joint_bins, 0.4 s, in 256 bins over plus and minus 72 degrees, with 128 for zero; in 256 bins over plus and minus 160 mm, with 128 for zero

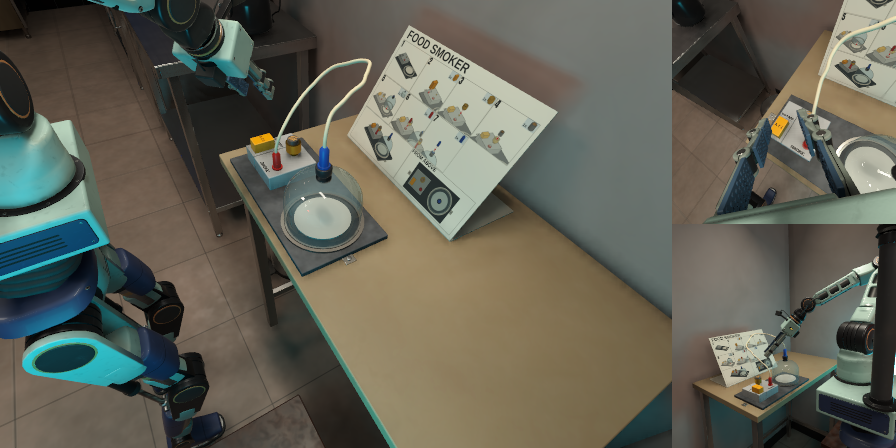R joints 103 45 102 144 139 -20 -18, 419 40 234, 50 45 -74, 70 -72 3, 42. Torso joints 438. Base. Camera 204 -604 586, 37 56 -74, 86 -51 4

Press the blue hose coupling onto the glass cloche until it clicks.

78 114 87 121 119 138 138 77 128 128 128 128
